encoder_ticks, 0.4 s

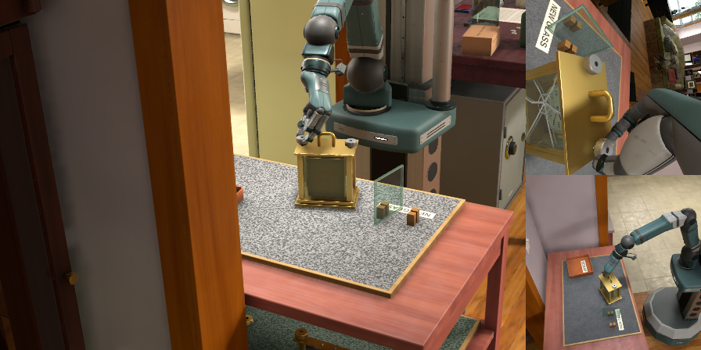R joints -20 15 91 34 -46, 628 191 166, 33 -34 -88, 57 82 -10, 9, tips 16 30 124, 16 64 125, 7 44 64. Torso joints 479. Base. Camera 2008 1218 897, -69 -58 -43, -62 78 -5
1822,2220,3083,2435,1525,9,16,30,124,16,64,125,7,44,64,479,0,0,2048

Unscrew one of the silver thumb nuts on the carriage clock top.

1822,2219,3079,2440,1525,0,16,42,121,17,53,122,7,45,63,479,0,0,2048
